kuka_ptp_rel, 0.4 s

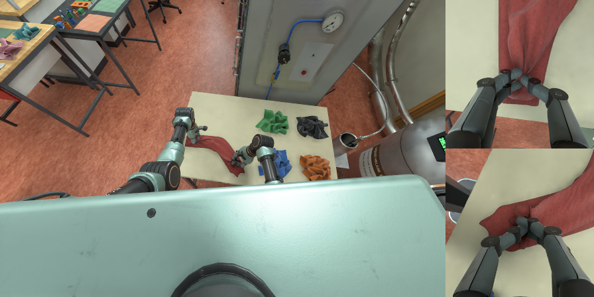R joints -5 -7 87 18 -85 -18, 372 -92 803, -4 43 -90, 96 25 7, 0, tips 0 5 142, 12 3 146, -12 17 144. L joints 26 -11 51 -7 -76 0, 536 122 801, 1 -5 -100, -99 11 -2, 0, tips 0 10 145, 12 -4 147, -12 -4 147. Torso joints 857. Base. Head -4 66. Camera 112 -5 1595, 40 -3 -91, -7 -100 0

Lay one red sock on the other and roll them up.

R: PTP_REL {A1 -0.09, A2 -0.05, A3 -0.06, A4 -0.05, A5 0.13, A6 -0.05}
R: SET_thumb({thumb_x 0.0, thumb_y -33.5, thumb_z 13.4})
R: SET_index({index_x 0.0, index_y 29.2, index_z 9.8})
R: SET_middle({middle_x 0.0, middle_y 17.3, middle_z 5.2})
L: PTP_REL {A1 -0.13, A2 0.02, A3 0.16, A4 0.01, A5 -0.03, A6 -0.04}
L: SET_thumb({thumb_x 0.0, thumb_y 30.0, thumb_z 12.2})
L: SET_index({index_x 0.0, index_y -29.9, index_z 8.9})
L: SET_middle({middle_x 0.0, middle_y -30.4, middle_z 9.7})
